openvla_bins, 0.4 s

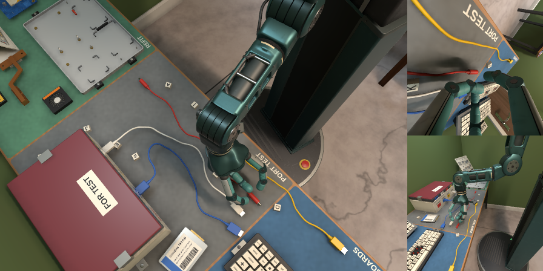R 106 129 753, 49 73 48, 46 26 -85, 26, tips 0 9 138, 24 14 153, -23 14 152. Base. Camera 1594, -3 -34 -94

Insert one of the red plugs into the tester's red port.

135 140 146 128 129 130 45 128 128 128 128 128 128 128 128 128 128 128 128
